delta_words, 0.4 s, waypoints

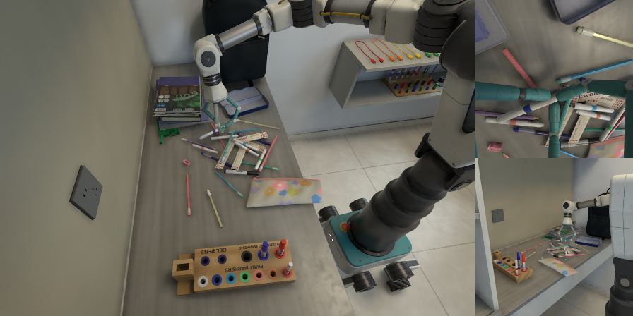R -68 679 657, 14 97 -21, 81 -24 -53, 9, tips 0 -11 167, 8 5 167, -10 6 167. Base. Camera 697, -2 79 61, 100 3 0

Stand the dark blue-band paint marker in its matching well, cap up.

R left 1 up 60 near 7 tipnear 1 cw 2 tipright 1 close 9t500502499i498500499m503497498 B500500500
